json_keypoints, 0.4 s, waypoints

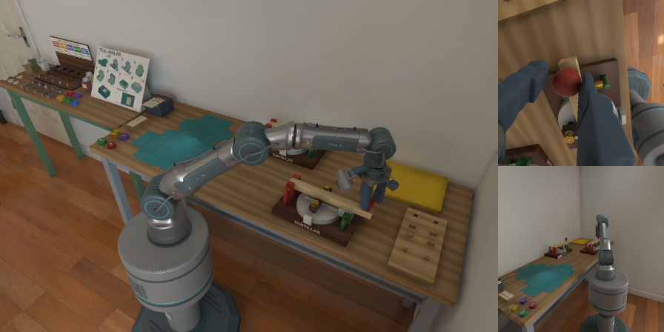R 429 -583 147, 0 0 -100, -92 40 0, 44. Base. Camera -459 -832 987, 60 51 -62, 63 -77 -2
{"arm": {"points": [428.5, -583.4, 266.6, 458.2, -596.4, 146.6, 399.1, -570.5, 146.5]}, "base": [0.0, 0.0, 0.000]}

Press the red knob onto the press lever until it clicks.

{"arm": {"points": [427.2, -582.3, 290.9, 456.9, -595.3, 171.0, 397.9, -569.4, 170.9]}, "base": [0.1, -0.2, 0.000]}
